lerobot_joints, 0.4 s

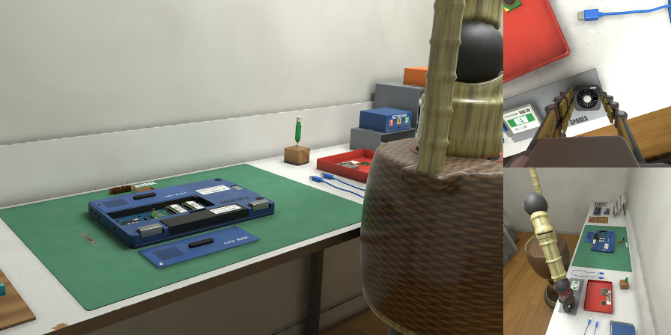R joints 57 20 45 85 0 30 -39, 325 -453 45, 0 0 -100, -32 -95 0, 56. Torso joints 266. Base. Camera -498 965 448, 74 -61 -27, -63 -78 2
{"j1.pos": 57.1, "j2.pos": 19.5, "j3.pos": 45.3, "j4.pos": 85.4, "j5.pos": 0.2, "j6.pos": 29.6, "j7.pos": -38.8, "grip.pos": 43, "t1.pos": 265.8, "forward.pos": 0.0, "left.pos": 0.0, "turn_left.pos": 0.0}

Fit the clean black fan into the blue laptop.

{"j1.pos": 53.9, "j2.pos": 10.6, "j3.pos": 44.0, "j4.pos": 92.0, "j5.pos": 0.1, "j6.pos": 33.5, "j7.pos": -36.0, "grip.pos": 36, "t1.pos": 265.9, "forward.pos": 0.2, "left.pos": 0.1, "turn_left.pos": 0.0}
